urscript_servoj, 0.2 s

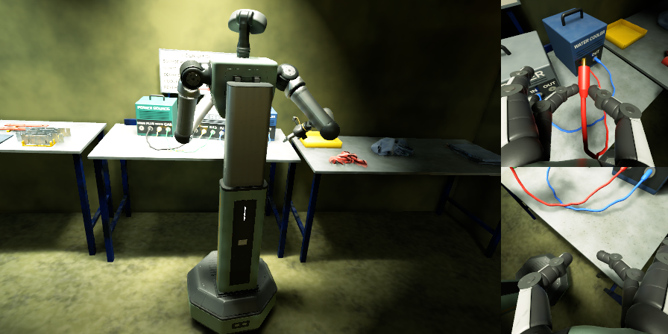R joints -48 27 48 123 -70 -1 119, 304 -387 1003, 58 44 -68, 61 -79 1, 35, tips 0 -27 145, 23 103 129, 0 26 147, -23 102 129. L joints 13 9 -35 124 -39 -61 127, 497 -109 1153, 61 -62 -49, -74 -66 -9, 11, tips 0 14 144, 23 -77 145, 0 -15 147, -23 -78 145. Torso joints 906. Base. Camera -1509 385 1669, 87 -26 -41, -25 -96 7
servoj([-0.8402, 0.4759, 0.8430, 2.1538, -1.2170, -0.0130, 2.0787]) # right
rq_move(184) # right
set_thumb([0.000, -0.027, 0.145]) # right
set_index([0.023, 0.103, 0.129]) # right
set_middle([0.000, 0.026, 0.147]) # right
set_ring([-0.023, 0.102, 0.129]) # right
servoj([0.2241, 0.1528, -0.6070, 2.1726, -0.6859, -1.0721, 2.2161]) # left
rq_move(233) # left
set_thumb([0.000, 0.014, 0.144]) # left
set_index([0.023, -0.077, 0.145]) # left
set_middle([0.000, -0.015, 0.147]) # left
set_ring([-0.023, -0.078, 0.145]) # left
set_torso([0.906])
set_base([0.000, 0.000, 0.0000])

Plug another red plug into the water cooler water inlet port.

servoj([-0.8390, 0.4770, 0.8419, 2.1527, -1.2169, -0.0136, 2.0793]) # right
rq_move(183) # right
set_middle([0.000, 0.026, 0.146]) # right
servoj([0.2651, 0.2108, -0.7360, 2.1097, -0.4422, -1.1641, 2.1314]) # left
rq_move(255) # left
set_thumb([0.000, -0.002, 0.136]) # left
set_index([0.023, -0.077, 0.146]) # left
set_middle([0.000, 0.010, 0.134]) # left
set_ring([-0.023, -0.077, 0.145]) # left
set_base([0.000, 0.000, -0.0001])
